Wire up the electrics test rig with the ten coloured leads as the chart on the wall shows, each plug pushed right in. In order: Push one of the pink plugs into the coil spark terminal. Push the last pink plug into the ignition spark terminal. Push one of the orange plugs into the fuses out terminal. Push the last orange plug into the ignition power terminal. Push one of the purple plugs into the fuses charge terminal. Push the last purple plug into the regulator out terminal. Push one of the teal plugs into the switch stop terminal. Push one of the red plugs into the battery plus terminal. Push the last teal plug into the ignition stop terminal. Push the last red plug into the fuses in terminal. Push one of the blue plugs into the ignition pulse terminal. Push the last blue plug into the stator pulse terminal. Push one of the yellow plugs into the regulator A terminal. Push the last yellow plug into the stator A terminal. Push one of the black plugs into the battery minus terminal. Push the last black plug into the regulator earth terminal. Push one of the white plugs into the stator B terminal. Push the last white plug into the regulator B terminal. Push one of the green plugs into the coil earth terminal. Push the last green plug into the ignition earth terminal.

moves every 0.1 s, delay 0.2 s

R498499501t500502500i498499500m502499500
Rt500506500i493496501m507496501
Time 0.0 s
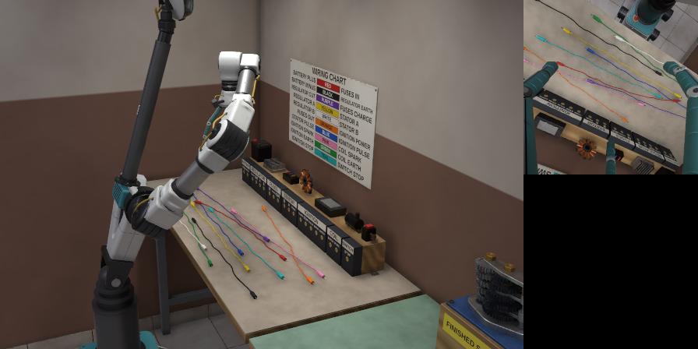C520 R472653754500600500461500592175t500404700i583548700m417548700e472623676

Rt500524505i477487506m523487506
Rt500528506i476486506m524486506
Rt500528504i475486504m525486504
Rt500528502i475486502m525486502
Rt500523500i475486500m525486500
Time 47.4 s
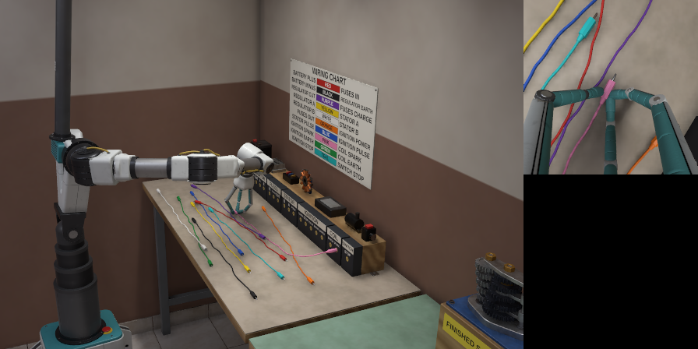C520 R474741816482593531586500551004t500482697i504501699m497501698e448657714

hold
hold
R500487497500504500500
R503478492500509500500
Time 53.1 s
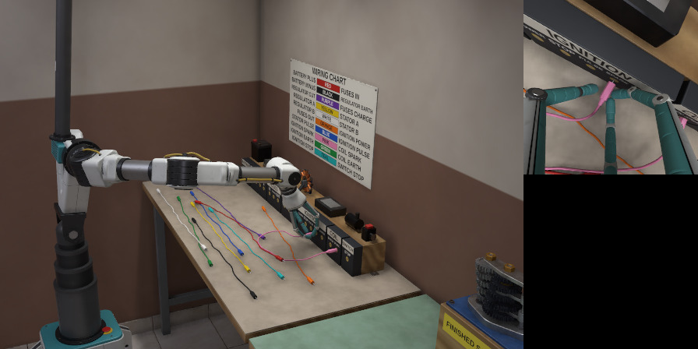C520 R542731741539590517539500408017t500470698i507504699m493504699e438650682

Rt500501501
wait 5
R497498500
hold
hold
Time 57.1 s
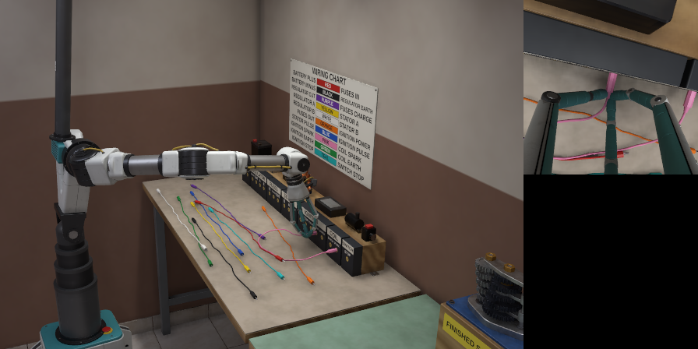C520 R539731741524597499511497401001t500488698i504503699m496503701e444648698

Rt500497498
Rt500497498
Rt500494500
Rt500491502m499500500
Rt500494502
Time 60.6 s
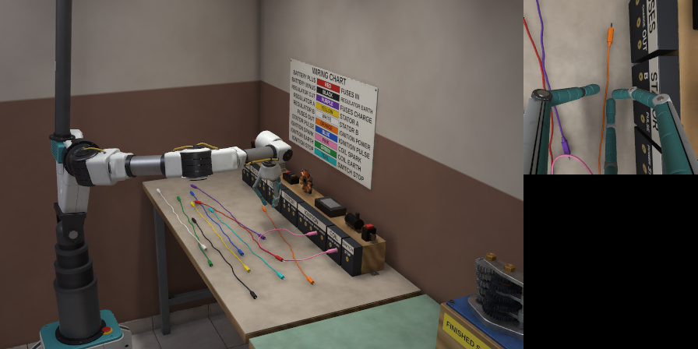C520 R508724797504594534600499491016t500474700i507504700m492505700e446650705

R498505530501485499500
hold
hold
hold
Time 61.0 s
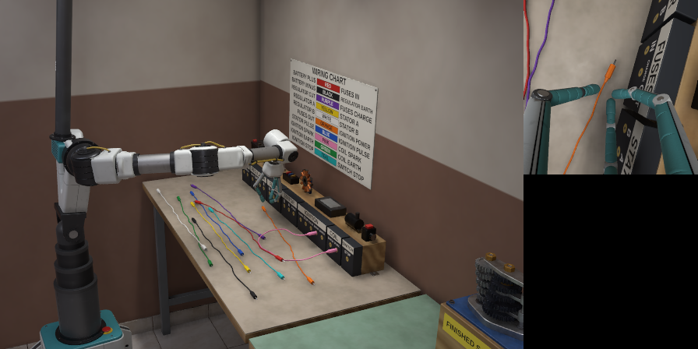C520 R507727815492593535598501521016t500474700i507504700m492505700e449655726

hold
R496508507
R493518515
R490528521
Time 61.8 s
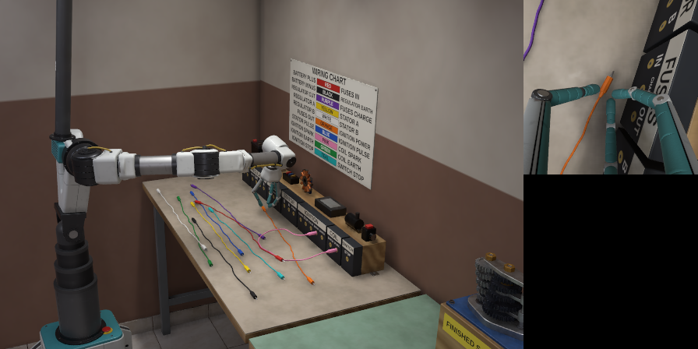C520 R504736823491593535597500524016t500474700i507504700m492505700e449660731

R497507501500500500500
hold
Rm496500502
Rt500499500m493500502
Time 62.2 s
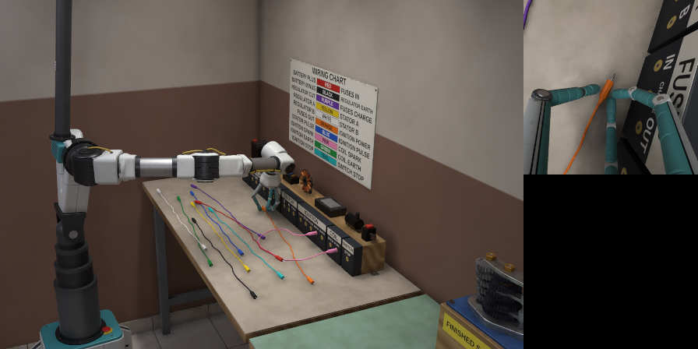C520 R504741824492593536597500524015t500474700i507504700m495504699e449663732

Rm491501503
Rt500505500i496497500m502498501
hold
Rt500505500i495497500
Rt500505500m502498500
Rt500505500
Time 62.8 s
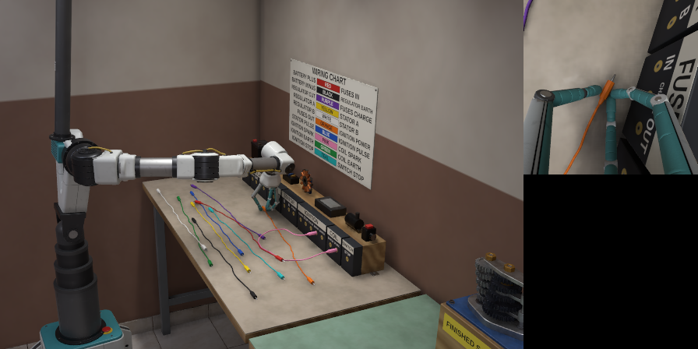C520 R504741824492593536597500524010t500478700i507502700m497503699e449663733

Rt500505498i491496496m505497498
Rt500514495i479489490m517490492
Rt500523491i468483482m528483484
R498495500t500525491i465481480m530482482
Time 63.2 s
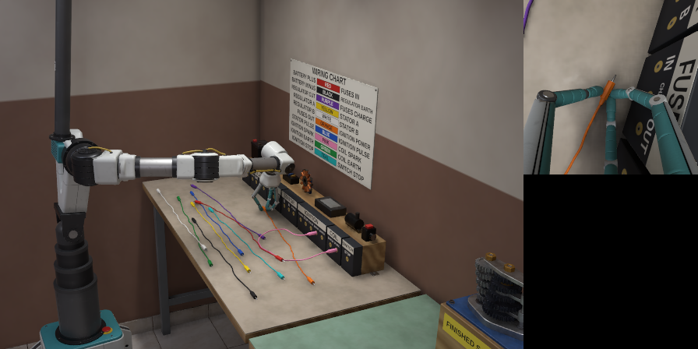C520 R504741824491593536597500524007t500480699i506502700m497502699e449663733

R499484500
R499470500
R498458500t500516495i474486487m522487489
R497457498500506500500i475487487m521487489
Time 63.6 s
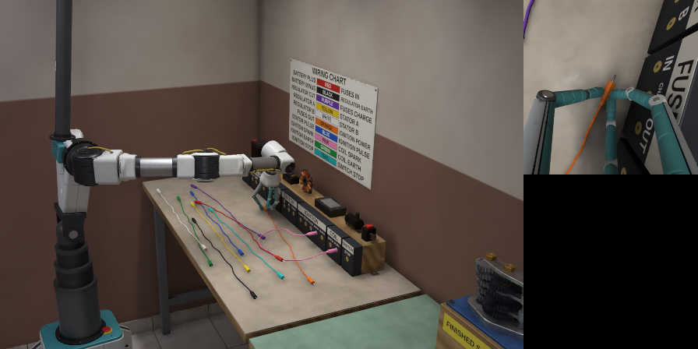C520 R504740824491593535597500524004t500482698i505501700m498502698e449663733

R496462496500515500500
R494472493500525500500t500516495e499476474
R493483490500532500500e498476470
R492491490500536500500
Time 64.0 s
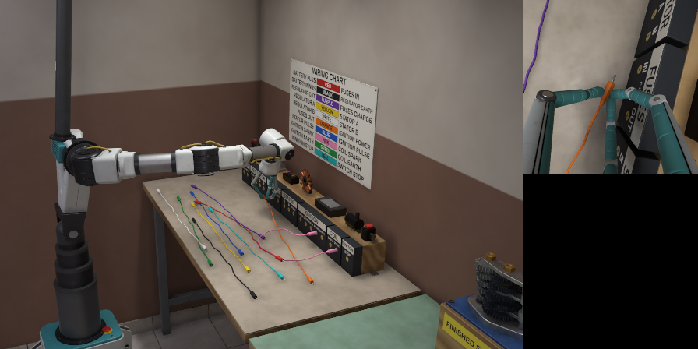C520 R504727823495593536599500515005t500482698i505502700m498502698e449656730

R491496490500538500500
R491498491500539500500
R491498491500539500500
R491498492500539501500t500518494i472485485m524485487
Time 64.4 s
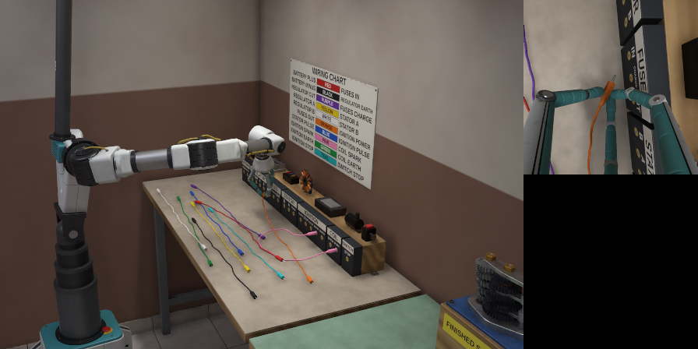C520 R503724820509593535597500476005t500482698i505502700m498502698e448648720

R491498492500539501500t500521493i469483483m527484485
R491499493500539500500t500524491i466482480m530482482
R491498494500539500500
R494500495500538500500e495479517
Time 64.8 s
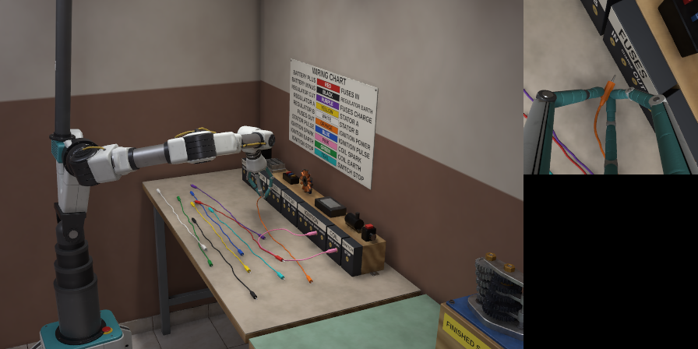C520 R501724817522593528578500437004t500482698i505501700m498502698e446641717

R499505498500535500500t500523492
R506511501500528500500t500520493i470484483m526484485
R513516505500518500500t500515495i475487487m521487489
R514515506
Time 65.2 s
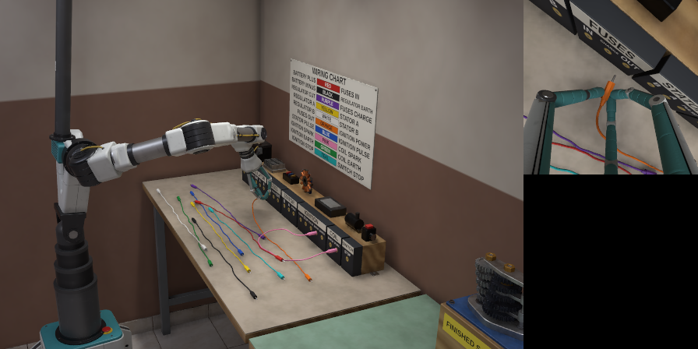C520 R500725814532593517547500412004t500483698i505502700m498502698e445633721

R510510504
R504504503500501499500
hold
hold
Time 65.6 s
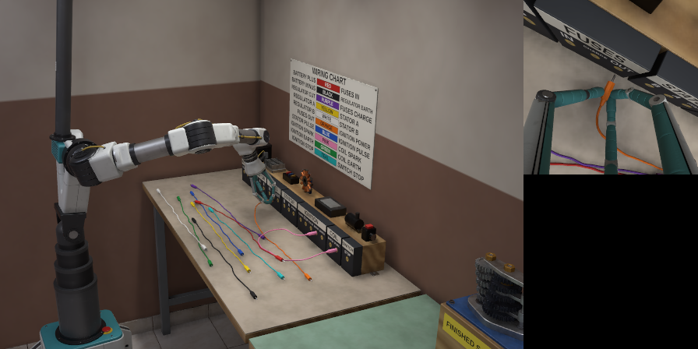C520 R505730816533593513536500407004t500482698i505502700m498502698e445635728

hold
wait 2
R501499502500502500500t500518494i471485485m524485487
R504499504500503501500t500519494i471484484m525485486
R508499505
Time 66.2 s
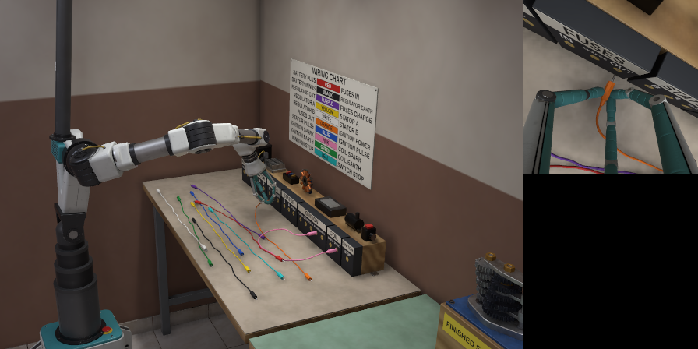C520 R505730816534593513536500407004t500482698i505502700m498502698e445635728

R510499506500502500500
R511499506
R510499505
R506500503501500495500t500521493i469483483m527483485
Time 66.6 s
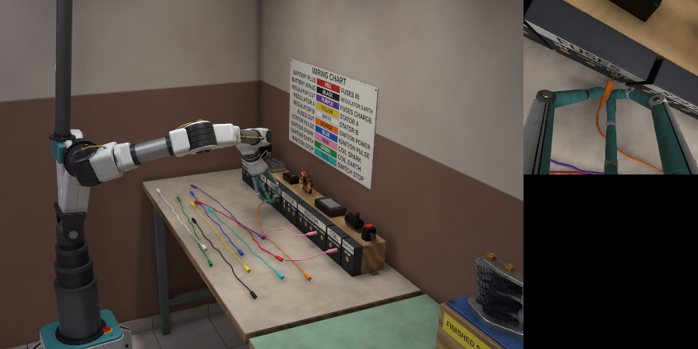C520 R508731817533594512533500406004t500482698i505502700m498502698e446637731

R499503500502500492500t500524492i466481480m531481482
R498502499503500492500t500527490i463479477m535480479
Rt500528489i461478475m537479477
hold
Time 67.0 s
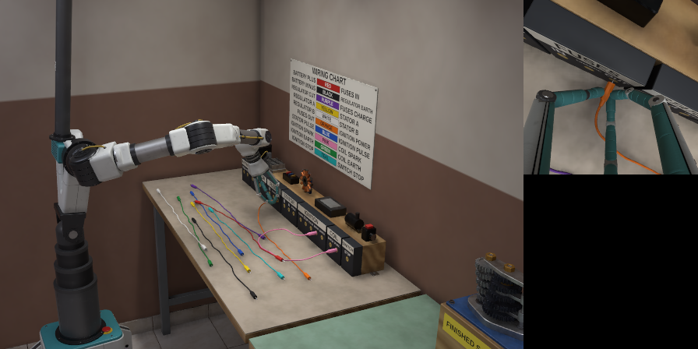C520 R509731818538592513533500406004t500482698i504502700m497502698e446637732

R500499500
hold
hold
Rt500492500i504503500m495502501
Rt500489500
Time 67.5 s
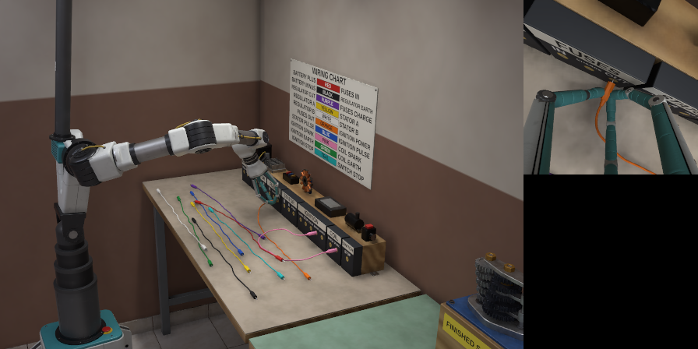C520 R509731818540590514533500406003t500483698i504502700m497502698e446636730

Rt500488500
Rt500494501
Rt500502501
hold
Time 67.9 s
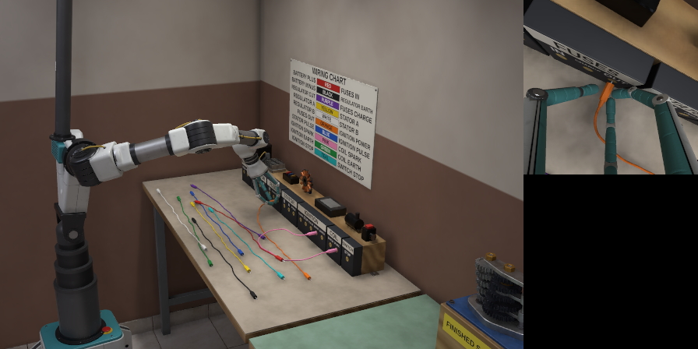C520 R510731818540590514533500406017t500471698i508504700m493504699e446636730

Rt500502501
hold
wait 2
R494498500497507505500t500504500i495497499m504498500
R491498501494514510500
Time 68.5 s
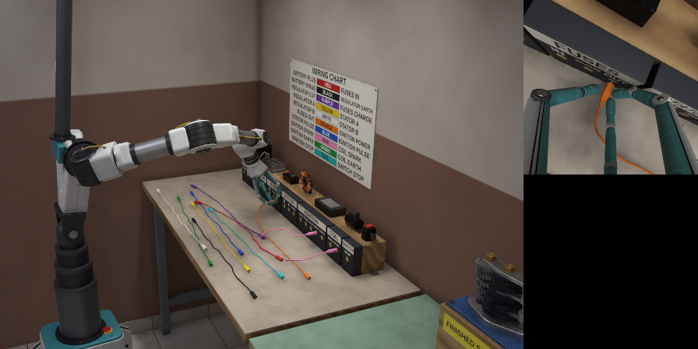C520 R510731818540590514533500406016t500473699i508504700m493504699e446636730

R487498502493519515500t500504500i495497500m504498500
R487498502493519516500t500504500m501500500
R490498501495514512500t500504500i499500499
R493498501t500504500
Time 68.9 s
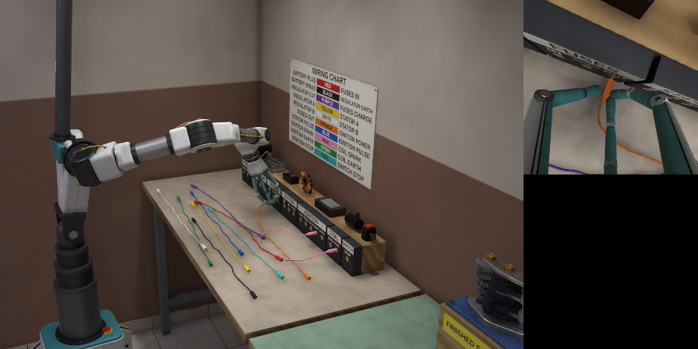C520 R507731817534594506522498403010t500478699i506503700m495503700e445637736

Rt500504500
Rt500504500
Rt500504501i499500500
Rt500504500
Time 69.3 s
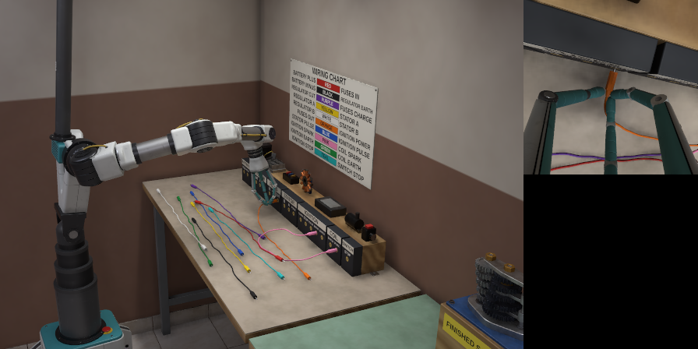C520 R505731817524597498511496401007t500483699i506503700m495503700e445639742

Rt500502499i496498498m505497498
Rt500508497i489493495m512493495
R499497499i488493495m512492495
R501496499i489494496
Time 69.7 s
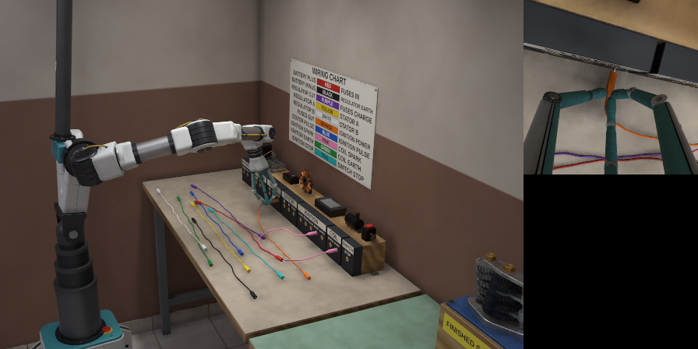C520 R504731817524597498511496401005t500486700i506503700m495504700e445639742

R504496500
R507496502t500508497i488494495m513493495
R510497504t500510497i486493494m515492494
R513497505t500511496i485491493m517490492
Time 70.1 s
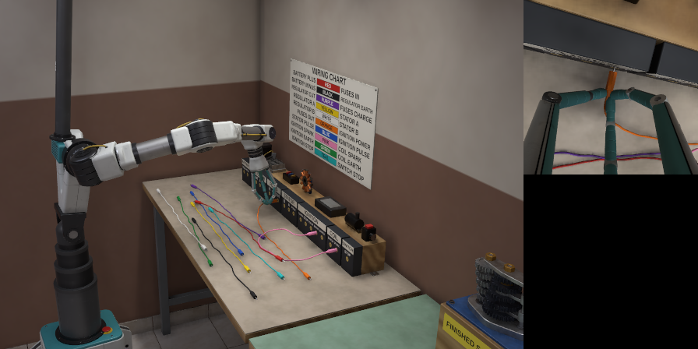C520 R505731817523597498511496401002t500487699i505502699m496502700e445639742

R515498505t500512496i483489492m520488491
R515499504t500514495i482488491m522487489
R505499501t500515495i481487490m524486488
R497499498
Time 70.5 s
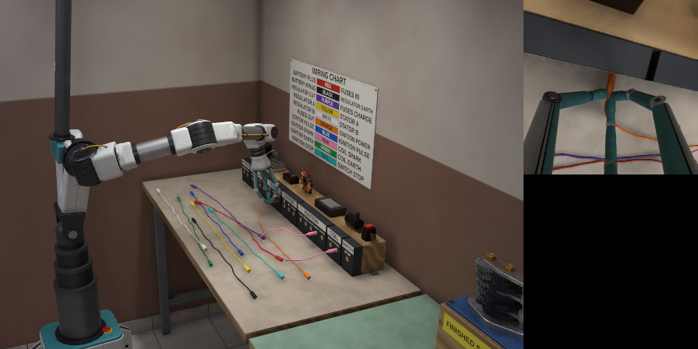C520 R507731818522597498511495401002t500488698i502503699m494504701e445641744

R496499497
hold
hold
hold
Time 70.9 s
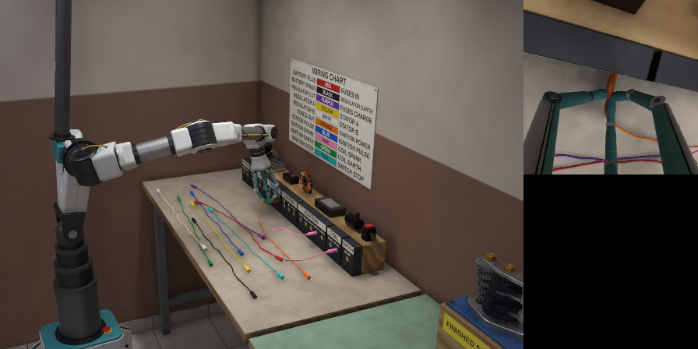C520 R506731818523597498511496401001t500489698i503503699m495503700e445640743

hold
Rt500496498i504502500m497502499
hold
hold
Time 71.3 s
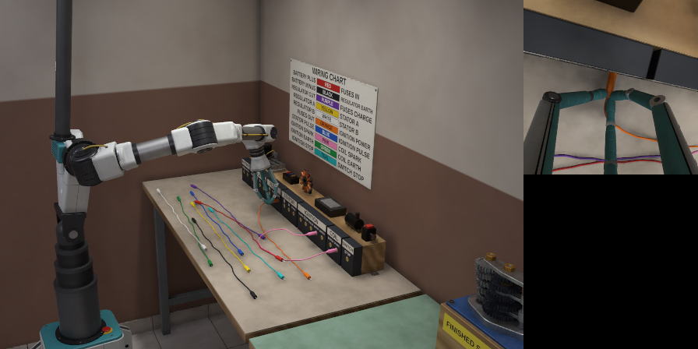C520 R506731817524597499511496401001t500488698i503502699m495502700e445640743

Rt500493500
Rt500491502
Rt500489502
Rt500495502
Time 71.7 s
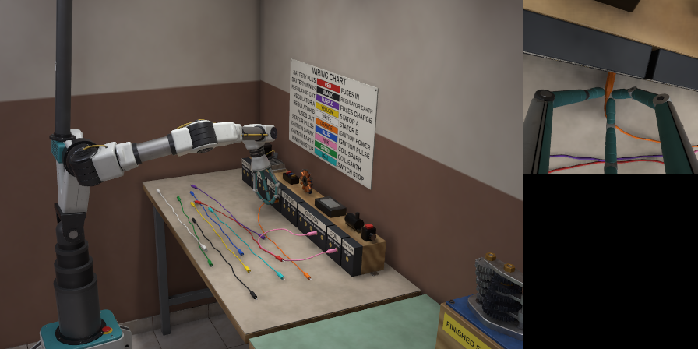C520 R507731817524597498511496401011t500480697i507504699m493504699e445640743

hold
hold
R492487498500501499500
R485475493500504498500
R479465477501513496500
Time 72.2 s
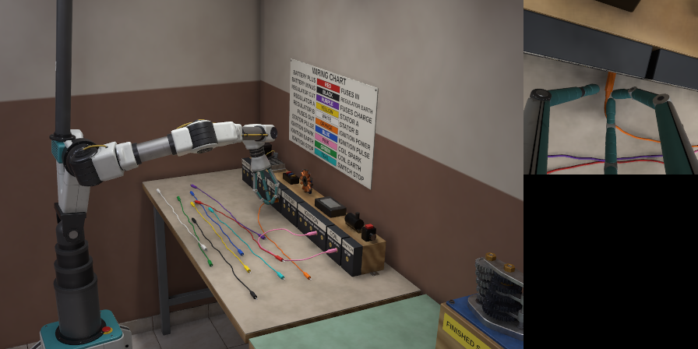C520 R506731817524597498511496401016t500473699i507504699m493504699e445640743

R479464459501523493500e496472461
R490475440500527494500e498483450
R503487429500526496500e500495448
R514497422500524498500e500502448
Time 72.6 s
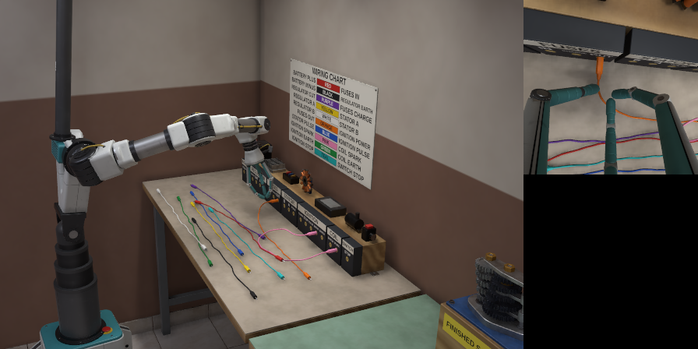C520 R501721809528596495495497400016t500473699i507504699m493504699e444632735

R518501420500523499500e500511446
R520501419500523498500e499514448
R519501419500523498500e497514451
R520502420499522498500e494512454
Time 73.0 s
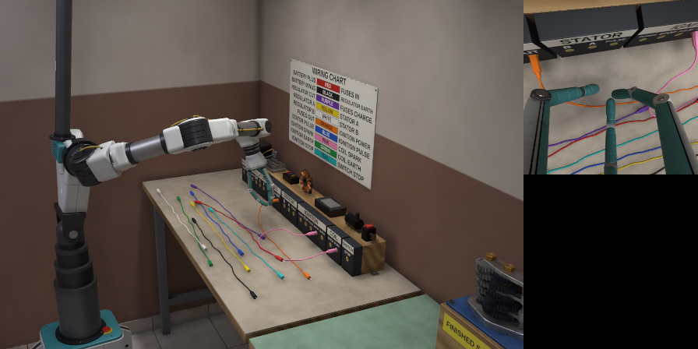C520 R505720784529595488468498405016t500473699i507504699m493504699e443630717

R520502420499522499500e494516457
R520502420499522499500e493519458
R520502420499522499500e492517462
R520503420499522498500e491514466
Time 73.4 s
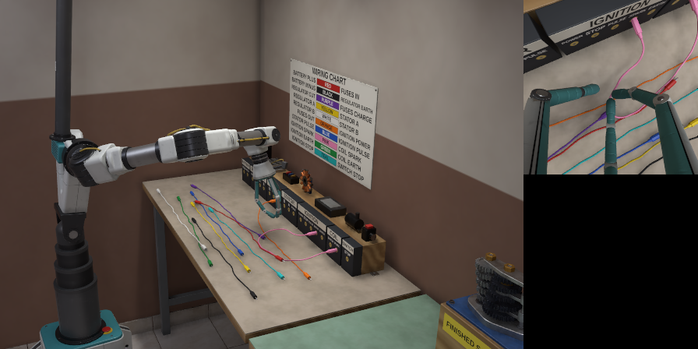C520 R512721757526595481446498416016t500473699i507504699m493504699e442634701

R520504420499522498500e492511472
R520507420499522498500e493514475
R521508421499522498500
R520510421499522498500
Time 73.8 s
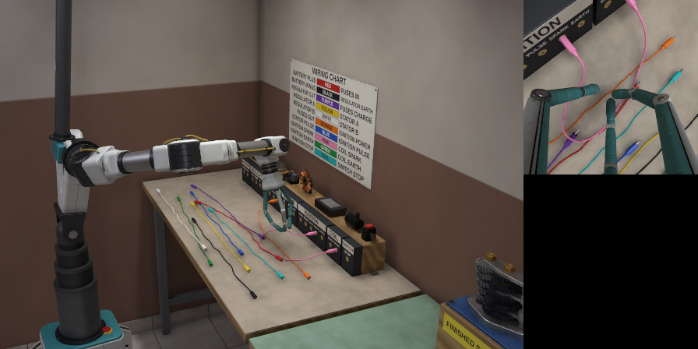C520 R519722731522594475427499432016t500473699i507504699m493504699e439639689

R520511424499521498500
R517510436499518499500
R513508451499514499500
R507504470
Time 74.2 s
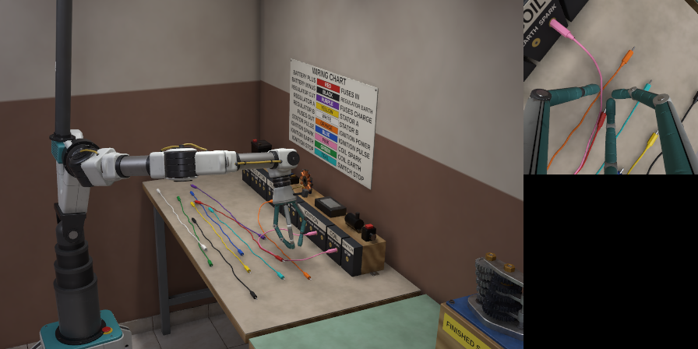C520 R525726705517594470413500451016t500473699i507504699m493504699e436643682

R502500485499504499500
R499498495
hold
hold
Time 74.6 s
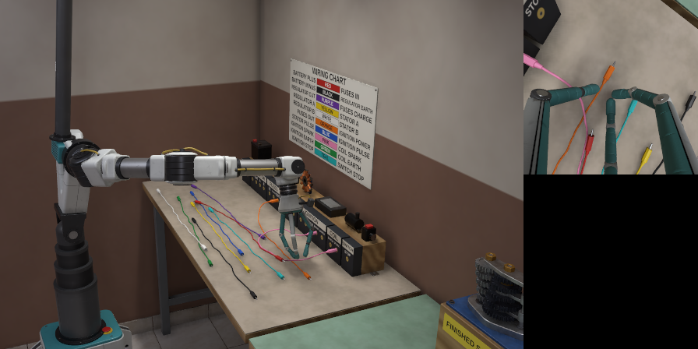C520 R528728695514594468408500460016t500473699i507504699m493504699e436646681

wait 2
R503507494
R508517488
R511528482
R512532481
